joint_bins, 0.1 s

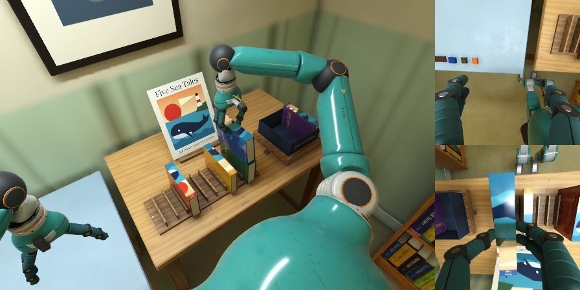R joints 140 71 -83 97 116 -105 -32, 486 -198 248, -6 -7 -100, -1 100 -7, 28, tips 0 -26 145, 12 19 147, -12 19 146. L joints 143 110 -82 123 -60 106 -42, 359 345 240, 0 0 -100, 0 -100 0, 126, tips 0 75 145, 12 -74 147, -12 -74 147. Torso joints 354. Base. Camera -28 170 783, 61 -37 -70, -56 -83 -5

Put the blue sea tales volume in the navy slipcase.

128 137 126 127 126 124 118 27 128 128 128 128 128 128 128 128 128 129 128 129 128 128 129 128 255 128 128 128 128 128 128 128 128 128 127 128 128 128
